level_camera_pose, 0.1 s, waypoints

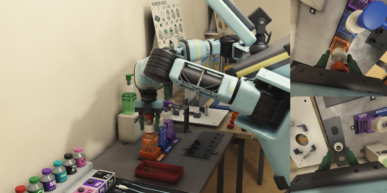R 106 536 1833, 0 100 -1, -40 -1 -91, 42. L 8 576 1504, 0 100 1, 98 0 -22, 53. Base. Camera 1491, -1 28 96, 100 2 0
R526634708500600499460499409042 L502644626500600501598500478053 B500500500

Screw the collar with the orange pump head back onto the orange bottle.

R526634708500600500460500408042 L502644626500600501597500478036 B500501500
